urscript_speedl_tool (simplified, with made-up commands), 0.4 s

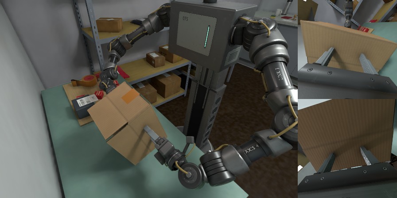R -124 497 573, 55 1 -83, 29 93 21, 80. L -1 496 401, -60 1 80, 29 94 20, 80. Base. Camera 695, -1 62 78, 100 2 0

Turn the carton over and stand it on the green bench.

right: speedl(in_tool([-0.018, 0.030, 0.055, 0.02, -0.09, -0.89]), a=5)
right: rq_move(70)
left: speedl(in_tool([0.016, 0.031, -0.054, 0.01, 0.07, 0.91]), a=5)
left: rq_move(69)
set_base([0.000, 0.000, 0.000])
